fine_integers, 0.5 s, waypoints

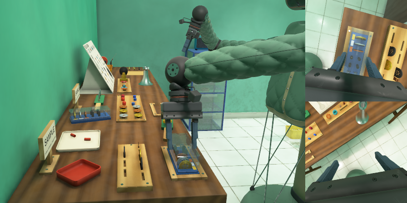R 515 -427 242, 32 -13 -94, -38 -92 0, 110. L 759 451 53, 1 31 -95, 100 -5 0, 59. Base. Camera 962 1151 383, -16 -95 -27, -99 16 2
51519,-42693,24225,29729,-5884,5272,11000,75923,45069,5298,-21002,-20001,-3362,5863,0,0,0

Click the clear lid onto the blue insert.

51535,-42705,24214,29733,-5887,5280,11000,75870,45199,4494,-21009,-20001,-3360,5282,0,1,-1
